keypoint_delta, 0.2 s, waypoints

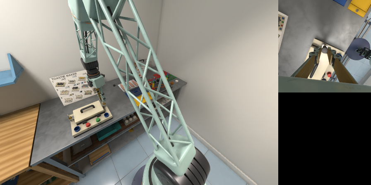R -337 590 613, 0 100 0, 79 0 -62, 28. Base. Camera 743, 0 64 76, 100 0 0

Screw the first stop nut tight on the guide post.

R501501499516499504482499497 B500501500
